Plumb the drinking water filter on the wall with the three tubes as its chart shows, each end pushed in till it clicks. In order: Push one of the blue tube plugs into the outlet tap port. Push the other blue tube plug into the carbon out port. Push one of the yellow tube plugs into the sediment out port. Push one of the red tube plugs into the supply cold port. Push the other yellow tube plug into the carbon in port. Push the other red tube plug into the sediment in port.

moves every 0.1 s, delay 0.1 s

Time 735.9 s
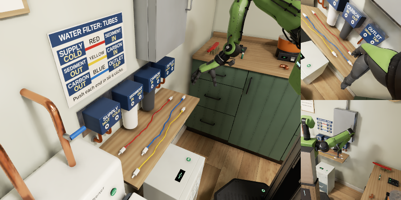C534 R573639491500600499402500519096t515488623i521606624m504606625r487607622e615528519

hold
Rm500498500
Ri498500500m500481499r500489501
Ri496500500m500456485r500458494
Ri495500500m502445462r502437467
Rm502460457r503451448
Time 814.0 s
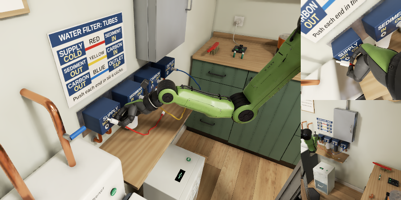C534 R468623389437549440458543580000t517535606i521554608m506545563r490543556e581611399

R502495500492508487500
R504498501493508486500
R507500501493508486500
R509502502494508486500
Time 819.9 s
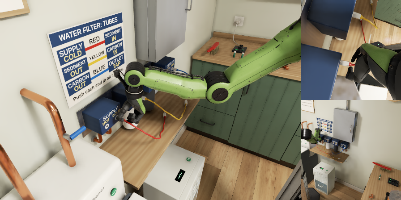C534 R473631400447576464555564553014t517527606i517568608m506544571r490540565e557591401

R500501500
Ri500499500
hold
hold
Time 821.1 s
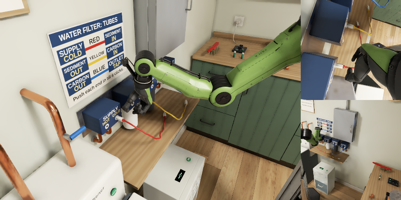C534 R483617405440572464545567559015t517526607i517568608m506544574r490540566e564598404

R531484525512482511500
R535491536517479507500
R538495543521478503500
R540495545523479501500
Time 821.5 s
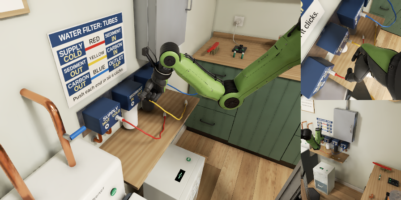C534 R495613417442574464521556580015t517526607i517568608m506544574r490540566e578607415

R541495544524481498500
R542495543524483497500
R542495542525484495500
R541495541525484494500
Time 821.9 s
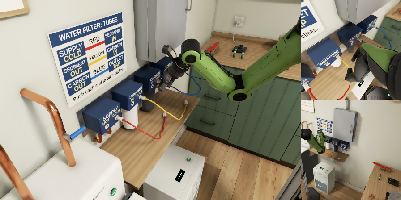C534 R513612436453585478499524597015t517526607i517568608m506544574r490540566e594609434

R539494539525485493500
R537493537525486492500
R534493532523487492500
R529494527520489492500
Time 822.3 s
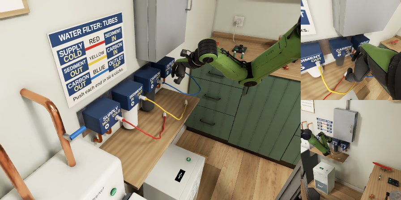C534 R528610452464593501479491597015t517526607i517568608m506544574r490540566e612601454

R524496521516491492500
R518497516513493493500
R510498509507496496500
hold
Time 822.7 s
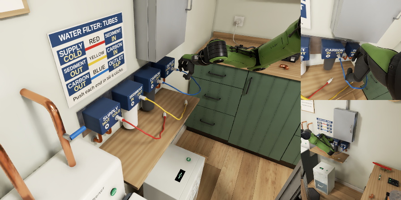C534 R536608459472595516468475591015t517526607i517568608m506544574r490540566e620591464

hold
R499500500
hold
R500500500500500500500t500498504i499504506
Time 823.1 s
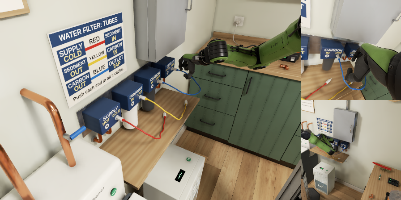C534 R536608459472595516468475591015t517526607i517568608m506544574r490540566e620591464

Rt501488513i498515515
Rt500475517i498528516
Rt500469512i499530508
Rt498475503
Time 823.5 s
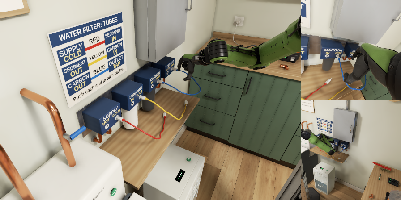C534 R536608459472595516468475591055t518501625i514598625m506544574r490540566e620591464

Rt498487498i501508498
hold
hold
Rt499499500i500503499
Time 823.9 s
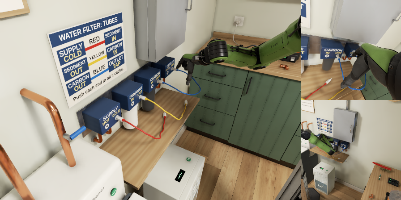C534 R536608460472595516468475591069t516488623i515602625m506544574r490540566e620591464

B497500504
B489500514
R501499500 B478499529
R502498499 B467499545
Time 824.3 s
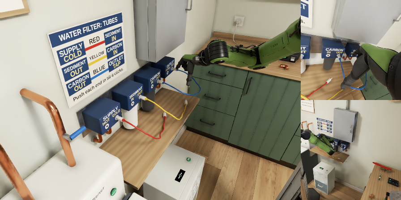C534 R536609456472595515465475590071t515488623i515604624m506544574r490540566e621591464

B457498557
B449497566
B443496574
R500500500 B440495578
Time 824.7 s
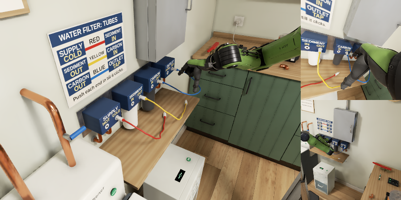C534 R540608438469595509449475583071t515488623i515604624m506544574r490540566e621591460

R500500500500499500500 B438495580
B439495578
B442496573
B448496567
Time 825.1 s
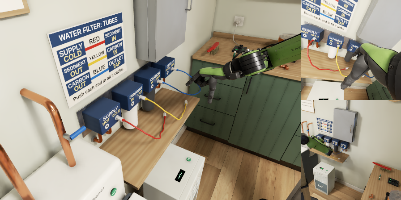C534 R550608416468595502432475569071t515488623i515604624m506544574r490540566e624591456

B455497557
B464498545
R498501500 B474498530
B486499517
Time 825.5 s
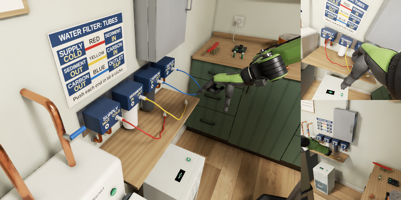C534 R558608405468595498423475558071t515488623i515604624m506544574r490540566e625591454

R499501500500501500500
hold
hold
hold
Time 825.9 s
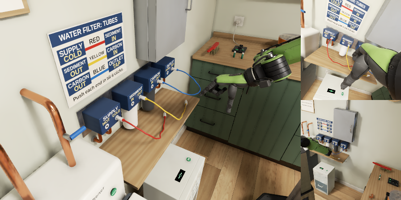C534 R558608404468595498423475559071t515488623i515604624m506544574r490540566e626591455

hold
B500500500
hold
hold
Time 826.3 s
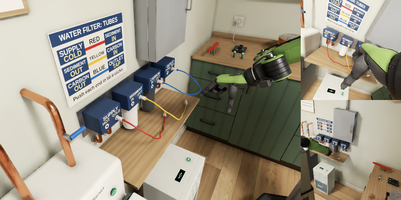C534 R559608404468595498423475559071t515488623i515604624m506544574r490540566e626591454

hold
R500503500e500503500
R501508500e500508500
R500514500e500515500
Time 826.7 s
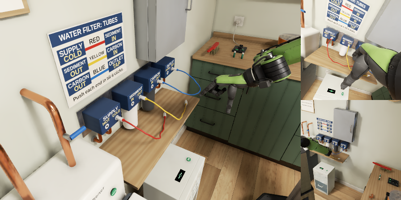C534 R559610404468595498423475559071t515488623i515604624m506544574r490540566e626592455

R500520500e500520500
R500525499e501523500
R500529499e503525501
R500528499e502524501
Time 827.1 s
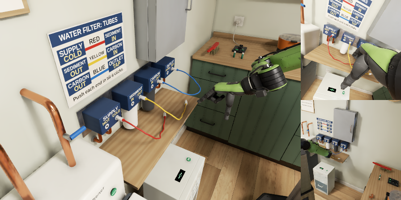C534 R558619404468595497423475558071t515488623i515604624m506544574r490540566e626601455

R501527500e502524501
R501524499e500523500
R500524499e500524500
R500524499e500524499
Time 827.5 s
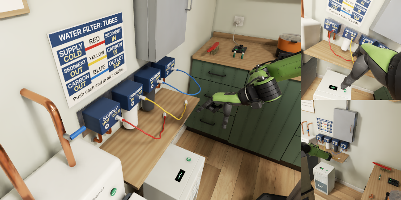C534 R559630404468595497423476558071t515488623i515604624m506544574r490540566e627611455

R500523499e500524499
R500524499e500524499
R500524499e500524500
R500524499e500524500
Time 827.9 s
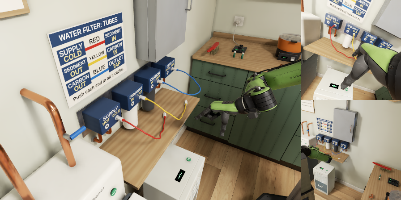C534 R559640404468595497423476558071t515488623i515604624m506544574r490540566e627621455

R500524499e500524500
R500524499e500524500
R501523499e500524500
R501519499e498523499
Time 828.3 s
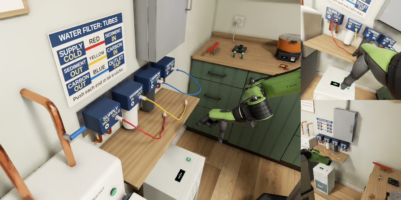C534 R559650404468595497423476558071t515488623i515604624m506544574r490540566e626631455

R500514499e498519498
R500508500e499510499
hold
R500500500
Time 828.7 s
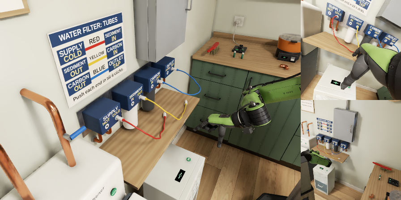C534 R559654404468595498423475559071t515488623i515604624m506544574r490540566e626637454

hold
hold
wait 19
R500500501501500500500t500503501i500499500
R499502508505500498500t500513501i500491501
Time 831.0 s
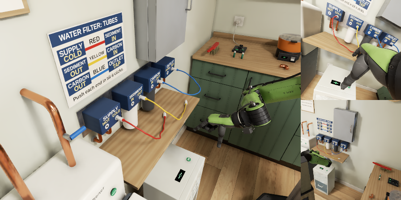C534 R558654405468595498423475558068t515490624i515602625m506544574r490540566e626636455

R497505517510499496500t500513501i500488501
R495507526515499494500t500512500i500489500
R494509533518499493500t500511500i500490500
R493510541522498490500t500513500i500489500
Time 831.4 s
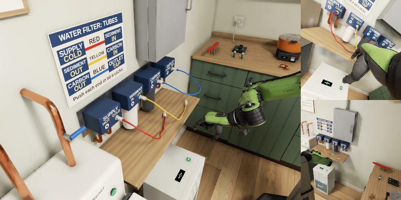C534 R557657415475595516420470552046t515505624i515589626m506544574r490540566e625632458

R493512548525498488500t500513500i500489500
R492512552526498486500t500511500i500489500
R492512555526497485500t500509500i500489500
R493511557526497484500t500507500i500494500
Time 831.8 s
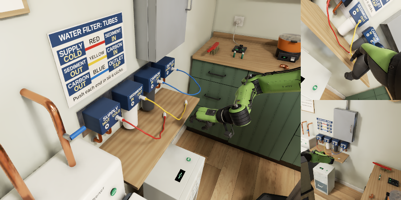C534 R554662437491587549413469538024t515519625i515574626m506544574r490540566e624623464

R493510559526497484500t500502500i500496500
R494509560525496483500t500499500
R495507560524496482500t500504499i500493499m500500499r500500499
R495504560523497482500t500502500i499499500m500500501r500500501
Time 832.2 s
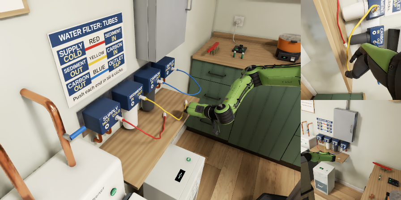C534 R552665463506564577405481524019t515522624i516569626m506544574r490540566e624614469

R495500558521498484500r500500501
R496496552517499488500i500502500m500500501
R497494543513500491500
R497499532508500494500
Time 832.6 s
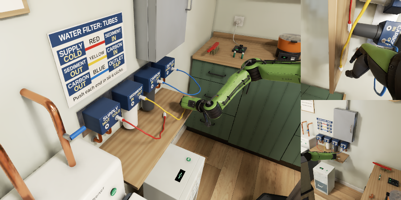C534 R550663487515539591402494519018t515523625i515569625m506544575r490540567e622608471

R498504522503500496500
R499505511
hold
hold
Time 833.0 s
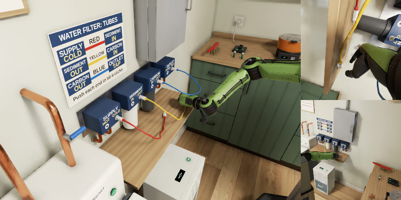C534 R550664491516538591402497519018t515523625i515569625m506544575r490540567e623608471

hold
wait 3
R500506500498500500500
R500512500496500499500
R501516501495499499500
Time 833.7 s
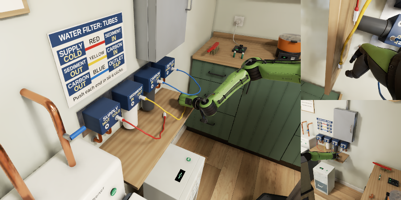C534 R550667491516540590402497519018t515523625i515569625m506544575r490540567e623609471

R500515500496499499500
R500512500496499499500
R500509499497499499500
R501506499
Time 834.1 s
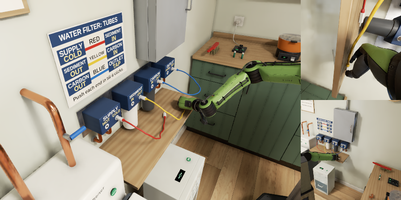C534 R550672491516544588402500518018t515523625i515569625m506544575r490540567e625612470

hold
R500500500
hold
Rt500505500i500496500
Rt500506500
Rt500506500i500495500
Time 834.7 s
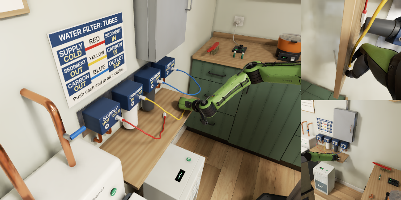C534 R550673491516545588402500517015t515526625i515568625m506543575r490540567e625612470

Rt500505500i500495500
Rt500505500i500495500
Rt500505500i500495500
Rt500505500i500495500
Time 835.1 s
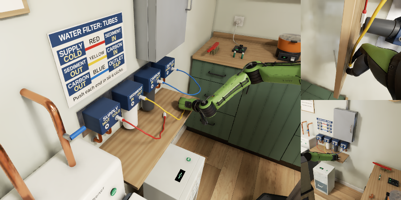C534 R550673491516545588402500517005t515532625i516562626m506543575r490540567e625612470

Rt500502499i500498499r500500499
Rt501506498i501494498m500500498r500500498
Rt501510496i502490496m500500497r500500497
R500499500m500500497r500500497
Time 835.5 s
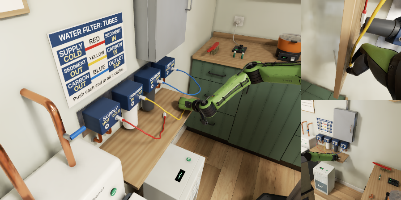C534 R550673491516545588402500517003t515534624i516560625m506544574r490540565e625612470

R500496500501500500500t501510497i501490497m500500497r500500497
R500493499502500501500m500500497r500500497
R500490499503501501500m500500497r500500497
R500489499503501501500m500500497r500500497
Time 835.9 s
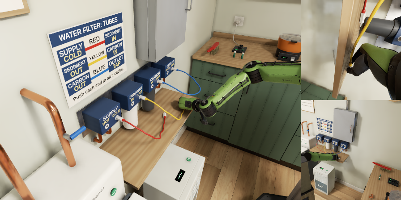C534 R550671491515543589402499517002t515534624i516560625m506544570r490540561e624611471

R500492500
Rm500500497r500501497
hold
Rm500500497
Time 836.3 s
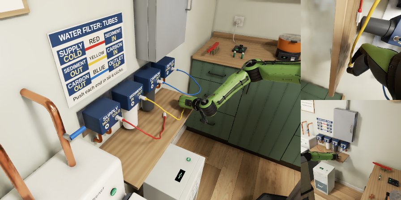C534 R550668491516541590402498518002t515534624i516560625m507544566r490541557e624610471

R500499498t502511497i502489496m500500497r500501499
R499497493500500499500t503516495i503484494m500501498
R498494486500499498500r500502499
R496491479501497495500m500501499
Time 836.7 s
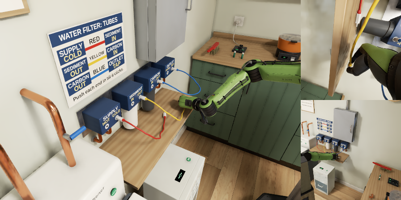C534 R549667488516541590402499518002t515535624i516559625m507545563r490543556e623611470

R494488476502495491500
R492488476504492487500
R491488477505490485500
R490487478505489484500
